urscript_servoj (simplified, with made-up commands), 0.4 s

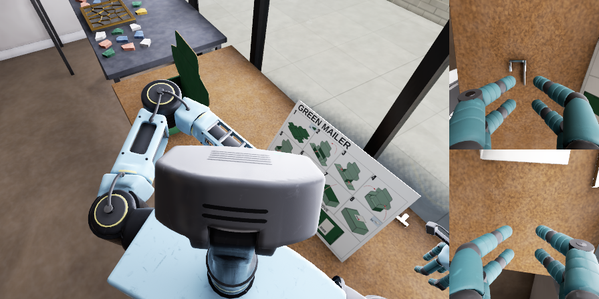R joints 59 105 -65 120 98 -81 44, 333 -435 909, -2 7 -100, 89 -45 -5, 30, tips 19 -23 131, 19 23 131, -19 23 131, -19 -22 131. L joints 101 20 -99 128 -86 80 80, 273 6 912, 0 0 -100, 89 -45 0, 22, tips 19 19 132, 19 -19 131, -19 -19 131, -19 19 131. Torso joints 653. Base. Camera -39 -37 1629, 56 26 -79, 41 -91 -1
right: servoj([1.0210, 1.8265, -1.1321, 2.0985, 1.7070, -1.4183, 0.7599])
right: rq_move(187)
right: set_thumb([0.019, -0.023, 0.131])
right: set_index([0.019, 0.023, 0.131])
right: set_middle([-0.019, 0.023, 0.131])
right: set_ring([-0.019, -0.022, 0.131])
left: servoj([1.7541, 0.3429, -1.7280, 2.2397, -1.4931, 1.3923, 1.4050])
left: rq_move(205)
left: set_thumb([0.019, 0.019, 0.132])
left: set_index([0.019, -0.019, 0.131])
left: set_middle([-0.019, -0.019, 0.131])
left: set_ring([-0.019, 0.019, 0.131])
set_torso([0.653])
set_base([0.000, 0.000, 0.0000])

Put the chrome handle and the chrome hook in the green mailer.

right: servoj([1.0215, 1.8277, -1.1315, 2.1013, 1.7066, -1.4185, 0.7618])
right: rq_move(186)
right: set_ring([-0.019, -0.023, 0.131])
left: servoj([1.7545, 0.3450, -1.7279, 2.2425, -1.4937, 1.3917, 1.4057])
left: rq_move(204)
left: set_thumb([0.019, 0.019, 0.131])
left: set_middle([-0.019, -0.020, 0.131])
set_base([0.002, -0.010, 0.0073])
